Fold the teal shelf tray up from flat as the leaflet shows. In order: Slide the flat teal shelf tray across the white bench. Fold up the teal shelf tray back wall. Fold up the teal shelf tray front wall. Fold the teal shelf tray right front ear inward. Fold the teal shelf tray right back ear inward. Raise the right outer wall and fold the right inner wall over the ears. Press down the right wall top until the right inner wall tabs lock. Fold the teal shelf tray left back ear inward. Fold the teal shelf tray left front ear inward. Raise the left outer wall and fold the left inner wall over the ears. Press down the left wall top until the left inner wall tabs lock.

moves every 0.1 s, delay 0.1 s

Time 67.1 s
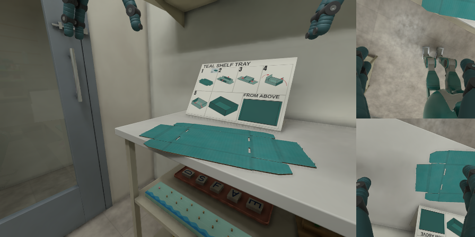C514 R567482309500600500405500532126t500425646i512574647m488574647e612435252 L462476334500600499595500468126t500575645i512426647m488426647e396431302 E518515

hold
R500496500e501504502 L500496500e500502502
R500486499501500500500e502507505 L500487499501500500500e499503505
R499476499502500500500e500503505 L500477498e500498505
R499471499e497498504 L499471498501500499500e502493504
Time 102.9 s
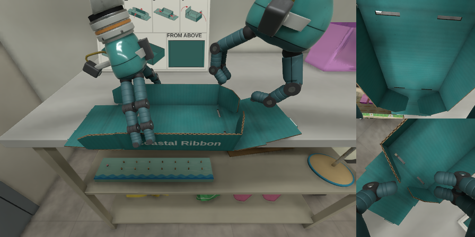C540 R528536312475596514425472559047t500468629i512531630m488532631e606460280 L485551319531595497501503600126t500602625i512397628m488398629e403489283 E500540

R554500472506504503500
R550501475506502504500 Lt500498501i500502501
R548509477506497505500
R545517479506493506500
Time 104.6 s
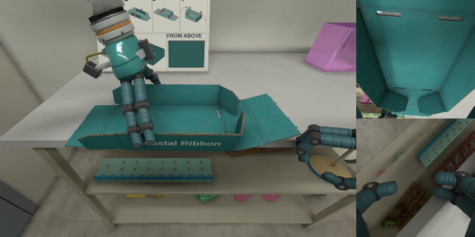C540 R566569296459587526427451547046t500468629i512531630m488531631e632467247 L485551319531595497501503600126t500601626i512398629m488398629e403489283 E500540

L500501499
R500500499 L500501498
Lt500501500
hold
Li500497498
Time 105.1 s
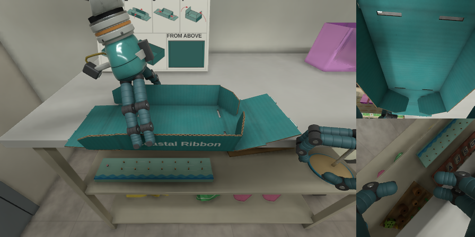C540 R566569296459587526427451547046t500468629i512531630m488531631e632467247 L485551318531595497501503600126t500602625i512398629m488398629e403489283 E500540

hold
R501504499501504501500 Li500498498
R502512498502511502500 Lt500499501i500502501
R498514496501512503500
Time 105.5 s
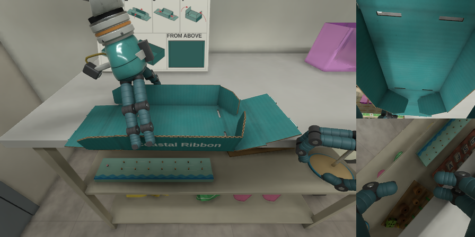C540 R566571296459586529429450550046t500468629i512531630m488531631e632468246 L485551318531595497501503600126t500603625i512396627m488398629e403489283 E500540

R490509498501507502500 Li500501501
R482504500 Lt500498501
R477502501
R478492504499495498500 Li500501501m500510506
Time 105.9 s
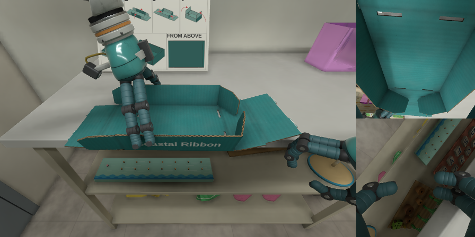C540 R561574295460585534435448555046t500468629i512531630m488531631e633477243 L485551318531595497501503600126t500602625i512397628m488398629e403489283 E500540

R483477507498485496500e493483521 Lt500500501m500514508
R484467511497479495500e491472525 Lt500501500m500512507
R481467515498481497500e489476525 Lt500494504i500504503m500497498
R477468518499484499500i500500501 Lt500486509i500508506m500499500
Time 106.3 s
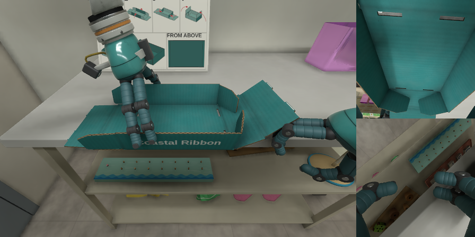C540 R552564299459588523422453541046t500468629i512531630m488531631e630472251 L485551318531595497501503600126t500604625i512398629m488405633e403489283 E500540

R477472518499484500500 L501504500t500481512i500512509m500503503
R477472518500483500500 L501504500t500486510m500509507
R474471515500484499500 L500506500t500490507i500514509m500512507
R472473512500486498500 L500507499
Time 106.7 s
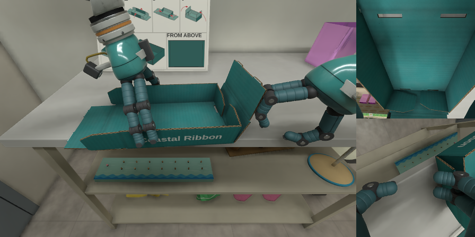C540 R542551306455588511414453521045t500468629i512530631m488531631e624466261 L485551319531595497500503600126t500591633i512403633m488408636e403489284 E500540

R474483509499487498500 Lt500491506i500514507m500510504
R477492509499489498500i500502500 Lt500495504i500506503m500504501
R476496509500491498500 Lt500498502i500501500m500498499
R475499508501494498500i500503500 Lt500501500i500496497m500496498
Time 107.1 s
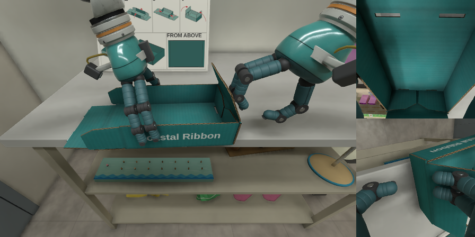C540 R531545310456590502410456505045t500468629i512529630m488531631e617466270 L485552319531595498501502600126t500591634i512412638m488417640e403490283 E500540

R477506507i500504501e480503518 Li500498499m500495497
R481513506500500499500i500504501m500501500
R486518505 Lt500496503
R491522503
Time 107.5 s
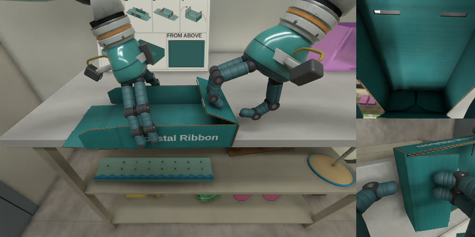C540 R522547313457590501410457501045t500468629i512531630m488530630e609467278 L485552319531595498501502600126t500594633i512409636m488412637e403490283 E500540

R498521501500501498500m500502501 Lm500499500
R504520500500500495500
R506517500499500490500i500499500
R507515499499501485500i500498500m500500502
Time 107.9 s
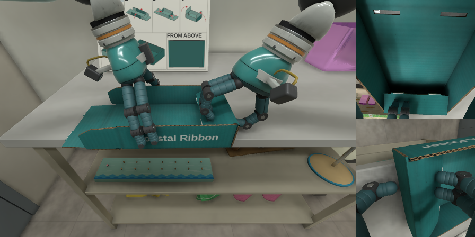C540 R522555313461592501408461501048t500468629i512533631m488533630e605472280 L485552319531595498501502600126t500594633i512409636m488411637e403490283 E500540

R507511499500501482500
R507508500500500482500t500504500i500499500m500499500
R503506501500500485500
R500505500500501490500t500507500
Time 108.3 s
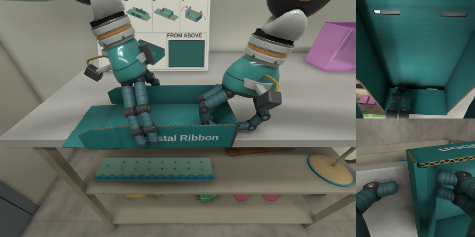C540 R524559313485599500401485501046t500469629i512532631m488533631e597470286 L485552319531595498501502600126t500594633i512409636m488411637e403490283 E500540

hold
Rt500504500
Rt500503500
hold
hold
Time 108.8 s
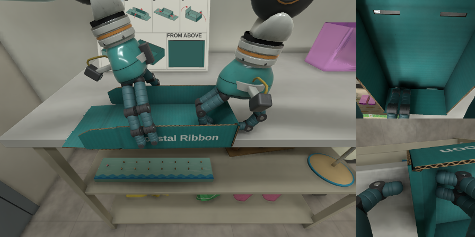C540 R524559313491600500400491502040t500476629i512532631m488533631e592470288 L485552319531595498501502600126t500593633i512409636m488411637e403490283 E500540

Rt500498500i500498500m500497500
Rt500501498i500495498m500494498
Rt500506496i500491497m500490497
Rt500508496i500490497m500490497
R500500501500500499500t500509496i500491497m500490497 Lt500498502
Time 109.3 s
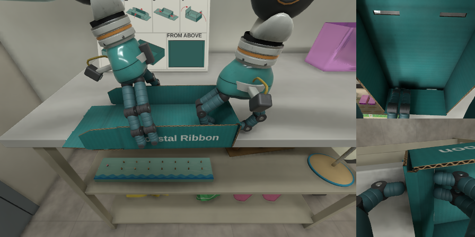C540 R524559313491600500400491502032t500479627i512527629m488528629e592470288 L485552319531595498501502600126t500593633i512408636m488411637e403490283 E500540

R500501501500500498500t500508496i500491497m500490496 L500502499t500499500i500501500
R501501500500500498500t500506498 L499501499t500501499i500499499m500499499
R500501500500500498500t500509497i500490497m500489497 L499500499t500502498i500497498m500497498
R500501500500500498500t500509498i500491498m500490498 L499497500t500504497i500495497m500495497
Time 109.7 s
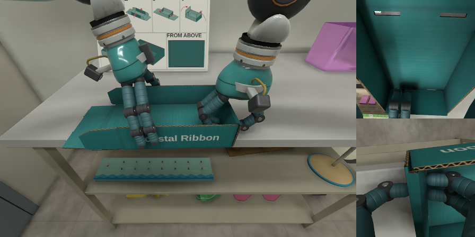C540 R525560313493600500400493502016t500487624i512519627m488520627e591470288 L485552318531595498501502600126t500594632i512408635m488410636e403490283 E500540

Rt500509497i500491498m500490498 L498489500t500505496i500494496m500493496
R500501500t500508498i500492499m500491499 L496481500t500506495i500491494m500489493
R501501500t500509497i500491498m500491498 L494477500
Rt500510496i500490497m500490497 L495478499500502500500
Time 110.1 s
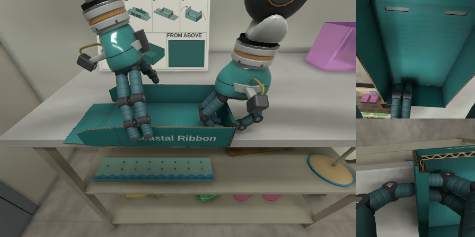C540 R525560313495600500400495502006t500492624i512514627m488514628e590469289 L484546318531595497501503600126t500600627i512400630m488401631e402488283 E500540

R502503500t500511495i500489496m500489496 L498484499502509501500i500498499
R502503500i500488495m500488495 L503490497505520502500
Rt500512494 L505494494509533503500
R502504500 L506494493511543504500
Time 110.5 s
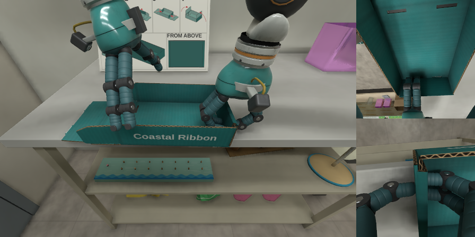C540 R525560313495600500400495502005t500492625i512514629m488514629e591469289 L484540317528596496522497597126t500602626i512397628m488398629e401483284 E500540

L507495492512547505500i500501500
R502504500 L507496492513547505500
L505497493511541504500e507489506
L504498495508530503500
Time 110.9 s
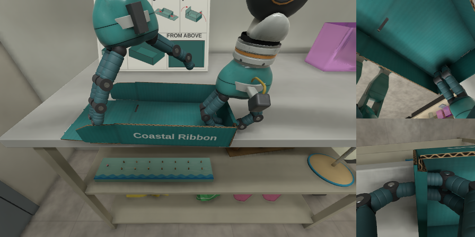C540 R525559313494600500400494502005t500493626i512514629m488515629e591469289 L486538314520598498579485559126t500602626i512399629m488398629e405480287 E500540

L502499498504516502500
hold
hold
hold
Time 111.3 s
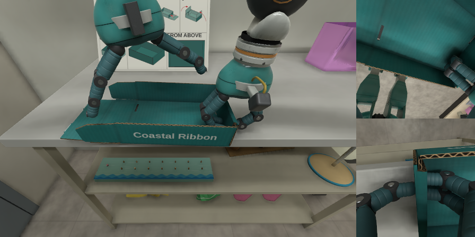C540 R525559313494600500400494502005t500493626i512514629m488515629e591469289 L487537313517599500590485541126t500602626i512400630m488398629e406477288 E500540

hold
hold
L501499501
hold
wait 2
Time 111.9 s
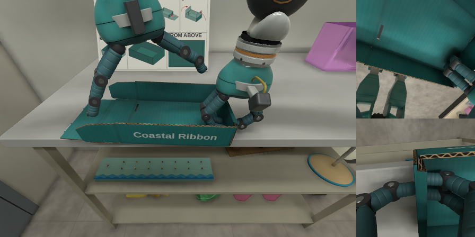C540 R525559313494600501400494502005t500493626i512514629m488515629e591469289 L487537313517599500590485541126t500602626i512400630m488398629e407477288 E500540

Lt500499501i500500501m500502501
Lt500492507i500507506m500509507
Lt500483514i500518512m500518513
Lt500477517i500524515m500524515
Lt500480513i500520511m500521512
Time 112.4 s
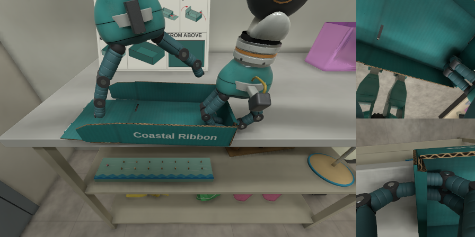C540 R525559313494600501400494502005t500493626i512514629m488515629e591469289 L487537313517599500590485541126t500591635i512410638m488409637e407477288 E500540

hold
Li500506503
hold
hold
R503504499t500509496i500490495m500490495 L505502504501504499500
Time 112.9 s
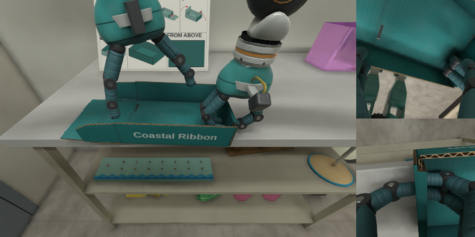C540 R525559313494600501400494502005t500493626i512514629m488515629e591469289 L487537313517599500590485541126t500575645i512425646m488426646e407477288 E500540

R504504497500499500500t500506497i500492496m500492496e501498499 L512504509502511499500
R505504495t500505498i500493497m500493497 L520507515504518498500
R506504493499499500500t500504499i500494498m500494498 L527508519505522497500
R506504493499499500500t500503499m500495498 L529510519505524497500
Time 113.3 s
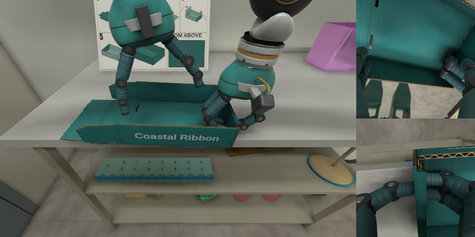C540 R526559313494600501400494501005t500493626i512514629m488514629e592468288 L492539317519598500595482526126t500575645i512426646m488426646e411478290 E500540

R506504494i500495498 L528510519506524497500
R504504495t500502499m500496498 L523510516505520498500
Ri500496498 L517509512504515498500
Ri500496499 L510507507502509499500
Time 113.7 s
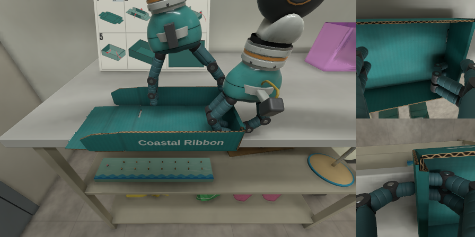C540 R527559311494600501400494500005t500492626i512514629m488514629e593468288 L503543324523597500597477492126t500575645i512426646m488426646e423481292 E500540

Rm500497499 L503506503
L501505501
L499505500
Rt500502500i500497499 L498507500
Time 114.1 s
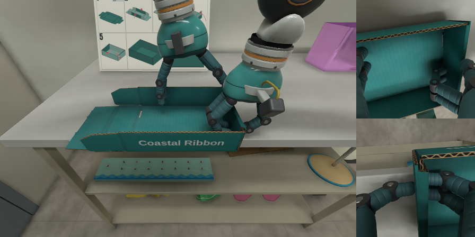C540 R527559311494600500400494500006t500492626i512514629m488514629e593468287 L506546326524597500596476484126t500575645i512426646m488426646e426482293 E500540

L497509500500500501500
L495511500500500503500
L492515499500499506500t500498501
L491518499500500508500t500495503
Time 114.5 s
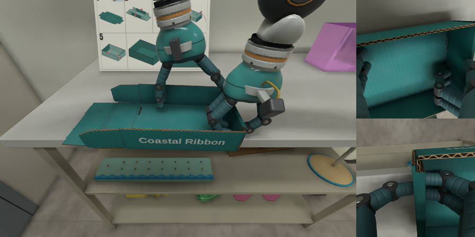C540 R528560311494600500400494500006t500491627i512514629m488514629e593468287 L505548327523597500596477484126t500579643i512426646m488426646e426484292 E500540

L489520499500500509500t500489505
R500503499500499500500 L490521498500500510500t500483508
L491521498500500511500t500477511
Rt500503498 L493520497t500470514m500499500
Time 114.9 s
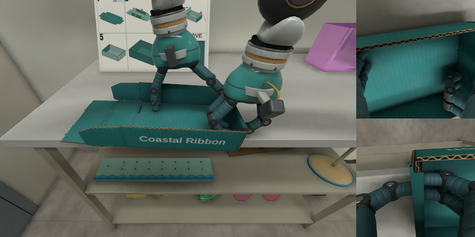C540 R528560311494600501400494500006t500491627i512514629m488514629e594468288 L502551327520598500597480484126t500594635i512426646m488427647e425484292 E500540

Lt500464517
L496517497500501511500t500459518
Lt500455518
Lt500452518
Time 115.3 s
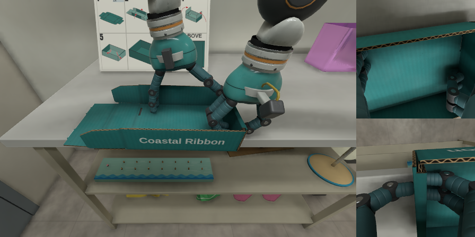C540 R528560311494600501400494500006t500492626i512514629m488514629e593468288 L501552327521598500597479484126t500595634i512426646m488425646e424485292 E500540

Lt500451517
L495520497501500514500t500450517
L493521498501500516500
L492522498500500517500
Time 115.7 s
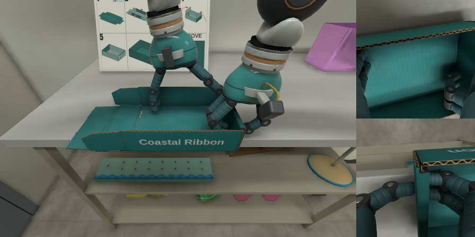C540 R528560311494600501400494499006t500492626i512515629m488515630e593468288 L502551327522597500596478484126t500590638i512426646m488425646e424485292 E500540

hold
Lt500452515
hold
hold
Rt500507497i500492496m500493497 L499512498501500511500
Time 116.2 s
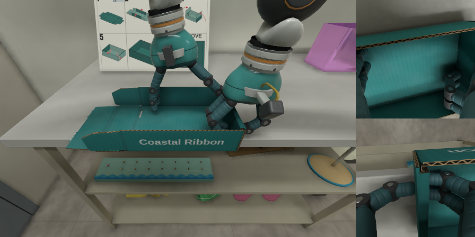C540 R528560311494600501400494499006t500492626i512515630m488515630e593468288 L502551327521598499596479484126t500590638i512426646m488425646e424484292 E500540

L506500498501500506500t500451515
R500497501499500499500t500502499i500497499m500498499 L509489499501500502500
R498493503499500497500t500499500i500501500m500501500 L507481497501497501500t500475505i500505500m500505500
R495489505500499497500t500497500i500503500m500502500 L501471490498487501500t500504495i500512500m500512500
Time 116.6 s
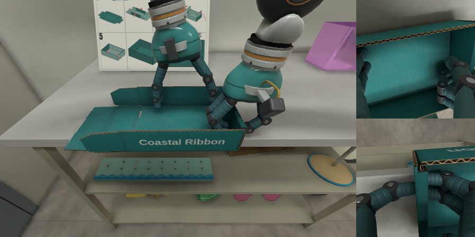C540 R528559311496600500400496500006t500492626i512514630m488515630e593468288 L504547326525597499596475484105t500548652i512426647m488426647e424484292 E500540

R496489505500499496500t500496500i500504500m500504500 L485473482494474503500t500513494i500512500m500512500
R497491504500500495500t500495500i500505500m500504500 L473481477491463503500t500508495i500511499m500511499
R499493504500500495500t500485502i500512500m500512500 L466487478490456503500t500500498i500511500m500511500
R501494505500500494500t500479505i500519508m500519508 L465495487491457503500t500495499i500512500m500512500
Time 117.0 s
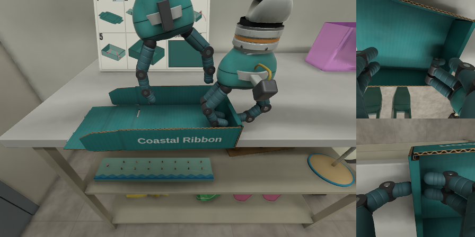C540 R526554313502600500400502499015t500487626i512519630m488519630e589465290 L497536319523597501593478528100t500558646i512441647m488441647e416478291 E500540

R503494504500500494500t500478512i500525517m500524516 L466501497493460504500t500493499i500512500m500512500
R504495504500500494500t500473517i500527515m500526515 L464504507493461504500t500493500i500512498m500512498
R504496504500500494500t500472513i500523508m500523508 L462504515493461504500t500494500i500512493m500512493
R502498503499500495500t500470507i500524502m500525502 L461506521494462504500t500494500i500513487m500513487
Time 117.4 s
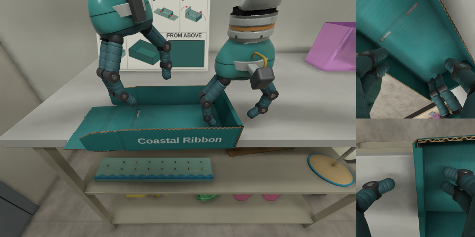C540 R528551315511599501401511499074t500457642i512549646m488548646e585462291 L481535319516599502561488579078t500550646i512456646m488455646e405476287 E500540

R500499503499500496500t500474502i500519501m500519501 L462507524495464504500t500493496i500511486m500511486
R498502502500500497500 L465507524495468504500t500492493i500503493m500504493
R496504501t500491499i500508499m500508499 L470507522496474503500t500491490i500502496m500503496
R494507499500500499500 L479508517498481502500t500489487
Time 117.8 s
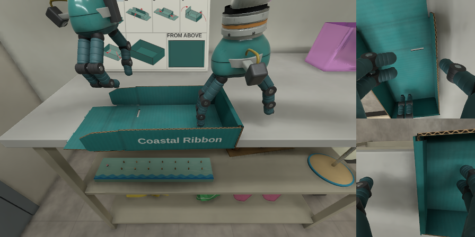C540 R528550316516599500401516499126t500427646i512571647m488570647e582462292 L465538329509600501514498599057t500541641i512467632m488468632e399476285 E500540

R494510499t500498500m500503500 L487509512499488502500t500489494i500504498m500503498
R499513499i500501500 L493514506499494501500t500502501i500501499m500500499
R503515500 L498519502t500502499
R504516500 L500523500t500500496
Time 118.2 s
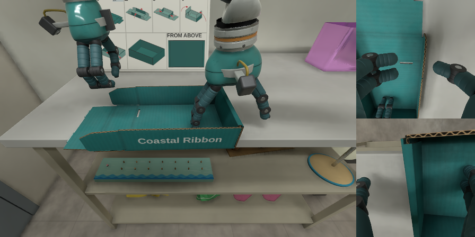C540 R526555316517599501401517499126t500424646i512574646m488574647e579464293 L460543333508600500498500600047t500534634i512470631m488469631e399477284 E500540

R505518499 L500525500t500494498i500505499m500505499
R505518499 L500525500t500501500i500499500m500501500
L500520501t500500499i500499500m500499500
Ri500496502m500496501 L500510502
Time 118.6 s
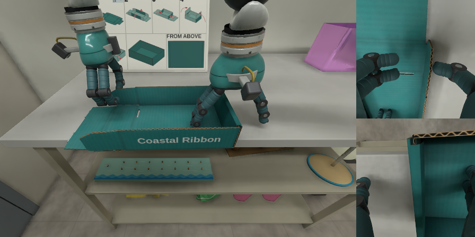C540 R527556317511599501401511498126t500425646i512577645m488577645e582466292 L460553333507600500499500600044t500532632i512471630m488471630e400483284 E500540

Ri500495503m500495502
R501513499i500494503
Ri500494503m500494503
Ri500493503 L499500502
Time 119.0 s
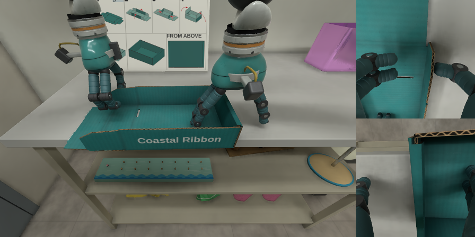C540 R527556317510600501400510498126t500425646i512577646m488577645e584466292 L460554333507600500499500600046t500532630i512469630m488469630e401484284 E500540

Ri500493503m500493503
Ri500493503 L499500499
Ri500492503 L499500495500499501500
Rm500493503 L499499491
Ri500492503 L500499487
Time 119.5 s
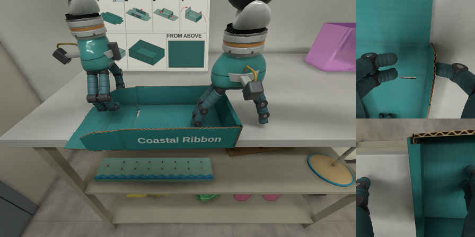C540 R527556317509600501400509498126t500425646i512576646m488576646e584466292 L460554331507600500498500600046t500532630i512469630m488469630e400484284 E500540

Ri500492503m500493503 L504499482
Ri500492503m500492503 L512498477
Ri500491503 L521498478
L530499484
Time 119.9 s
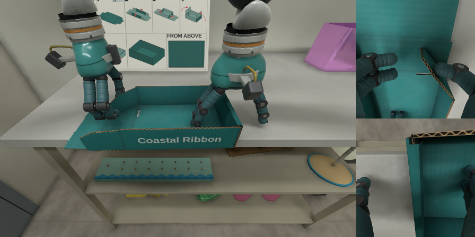C540 R527556317509600501400509498126t500425646i512575646m488575646e584466292 L463553322506600500498500600047t500533630i512469630m488469630e397484282 E500540

L537501494t500499499
Rm500493502 L542502504
L531498506500500500500
Rm500493502 L508492500
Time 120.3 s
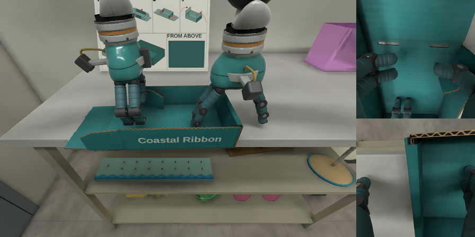C540 R527556317509600501400510498126t500425646i512574646m488574646e584466292 L479553320507600500497500600045t500532629i512469630m488469630e407486287 E500540

Ri500491504 L488486494
L478483489
Rm500492503 L474485483499501500500
L474489478499503500500
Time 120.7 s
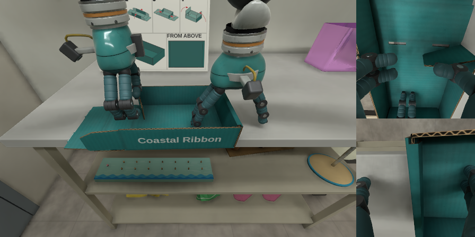C540 R527556317510600501400510498126t500425646i512575646m488574646e583466292 L474547316506600501497499600045t500532629i512469630m488469630e404483286 E500540

Ri500490504 L475493474500505500500
Rm500492503 L476496470500507500500e471490483
Re483502506 L479503470500510500500
L484512473500513500500
